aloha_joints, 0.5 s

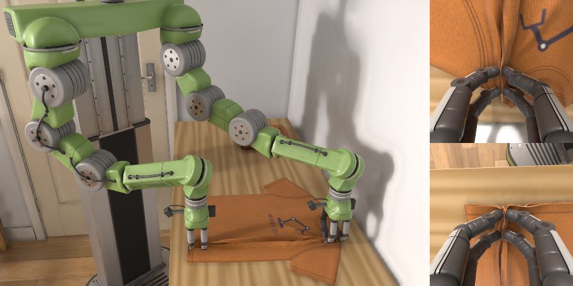R joints -32 -24 63 68 130 134 19, 392 -1 797, 0 0 -100, -81 59 0, 1, tips 18 -4 146, 18 13 146, -18 9 147, -18 -7 146. L joints 13 33 31 28 36 -111 -13, 633 325 798, 1 0 -100, -80 59 0, 0, tips 18 6 147, 18 -10 147, -18 -7 148, -18 9 148. Torso joints 676. Base. Camera 1032 -485 1554, -67 58 -46, 65 76 0
[0.225, 0.577, 0.537, 0.481, 0.625, -1.933, -0.234, 0.00, 0.018, 0.006, 0.147, 0.018, -0.010, 0.147, -0.018, -0.007, 0.148, -0.018, 0.009, 0.148, -0.562, -0.427, 1.097, 1.180, 2.276, 2.340, 0.329, 0.01, 0.018, -0.004, 0.146, 0.018, 0.013, 0.146, -0.018, 0.009, 0.147, -0.018, -0.007, 0.146, 0.676, 0.000, 0.000, 0.000]

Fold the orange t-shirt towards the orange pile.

[0.227, 0.576, 0.535, 0.484, 0.627, -1.937, -0.233, 0.00, 0.018, -0.024, 0.128, 0.018, 0.031, 0.118, -0.018, 0.035, 0.116, -0.018, -0.033, 0.117, -0.565, -0.425, 1.089, 1.185, 2.274, 2.340, 0.331, 0.00, 0.018, 0.023, 0.128, 0.018, -0.028, 0.120, -0.018, -0.031, 0.118, -0.018, 0.031, 0.119, 0.730, 0.000, 0.000, 0.000]
